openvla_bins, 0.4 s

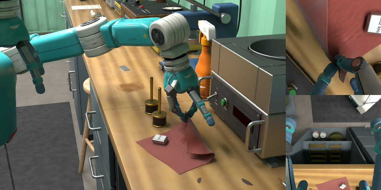R -250 -27 744, 1 92 39, 52 -33 79, 126, tips 0 -73 123, 72 0 123, 0 72 123, -72 0 123. L 111 50 939, 24 90 37, -86 37 -34, 0, tips 0 10 125, 97 0 107, 0 -1 118, -48 0 123. Camera 1345, -1 -92 -38

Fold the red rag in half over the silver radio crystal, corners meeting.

128 128 128 128 128 128 255 128 128 128 128 128 128 128 128 128 128 128 128 128 128 128 128 128 128 0 128 128 128 128 128 128 128 128 128 128 128 128
